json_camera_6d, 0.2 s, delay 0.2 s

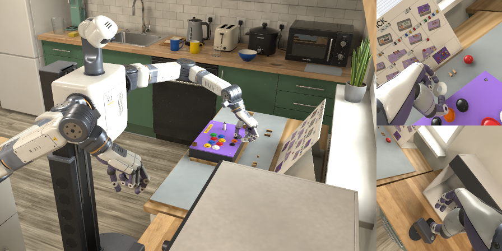R -158 161 958, -3 89 45, 100 0 5, 35, tips 15 22 124, 23 72 126, 6 72 125, -10 41 66, -21 39 60. L 256 69 1654, -10 94 31, -86 -25 45, 20, tips 17 -22 107, 17 -69 108, 6 -44 65, -10 -42 58, -21 -41 52. Camera 897, 2 -89 -45
{"right": {"position": [-0.158, 0.161, 0.958], "rotation": [-0.046, -0.448, 0.893, 0.999, 0.002, 0.052], "gripper": 0.035, "thumb": [0.015, 0.022, 0.124], "index": [0.023, 0.072, 0.126], "middle": [0.006, 0.072, 0.125], "ring": [-0.010, 0.041, 0.066], "little": [-0.021, 0.039, 0.060]}, "left": {"position": [0.256, 0.069, 1.654], "rotation": [-0.503, 0.222, -0.835, -0.858, -0.246, 0.452], "gripper": 0.020, "thumb": [0.017, -0.022, 0.107], "index": [0.017, -0.069, 0.108], "middle": [0.006, -0.044, 0.065], "ring": [-0.010, -0.042, 0.058], "little": [-0.021, -0.041, 0.052]}}

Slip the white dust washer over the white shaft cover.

{"right": {"position": [-0.158, 0.162, 0.958], "rotation": [-0.046, -0.448, 0.893, 0.999, 0.003, 0.053], "gripper": 0.035, "thumb": [0.016, 0.021, 0.125], "index": [0.024, 0.073, 0.126], "middle": [0.006, 0.072, 0.125], "ring": [-0.010, 0.041, 0.065], "little": [-0.021, 0.039, 0.060]}, "left": {"position": [0.211, 0.004, 1.719], "rotation": [-0.716, 0.133, -0.685, -0.681, -0.349, 0.644], "gripper": 0.004, "thumb": [0.017, -0.025, 0.106], "index": [0.018, -0.065, 0.106], "middle": [0.006, -0.044, 0.065], "ring": [-0.010, -0.041, 0.058], "little": [-0.021, -0.040, 0.053]}}
